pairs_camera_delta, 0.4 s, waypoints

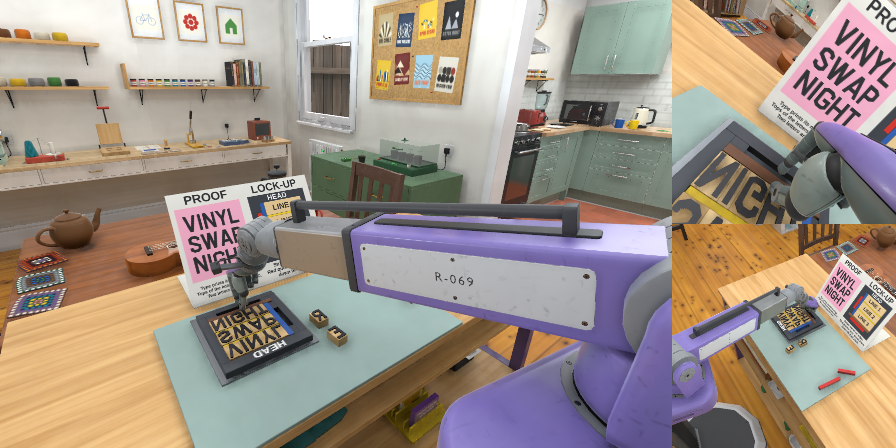R -229 191 836, 0 95 30, -56 -24 79, 0, tips 15 38 122, 16 65 122, 7 33 70, -8 29 64, -17 31 56. Base. Camera 550, 1 -92 -38

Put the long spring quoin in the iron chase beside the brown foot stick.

position x=+1 y=+0 z=+0 grip=+6 thumb thumb_x=+0 thumb_y=-8 thumb_z=+0 index index_x=-1 index_y=+3 index_z=+0 middle middle_x=-1 middle_y=+1 middle_z=+10 ring ring_x=+0 ring_y=+1 ring_z=+7 little little_x=+0 little_y=-1 little_z=+7 | base forward=+0 left=+0 turn_left=+0.0
